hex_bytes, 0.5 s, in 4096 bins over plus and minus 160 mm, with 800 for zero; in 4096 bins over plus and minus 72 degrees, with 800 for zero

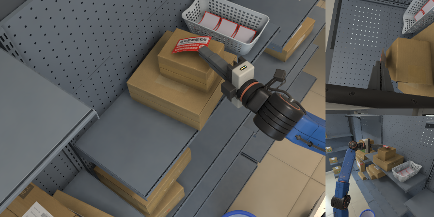R 30 777 671, -57 7 82, 3 100 -6, 2. Camera 2279, -9 84 54, 99 11 0

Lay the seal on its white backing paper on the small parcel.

8007FF8017F78098B9C0F
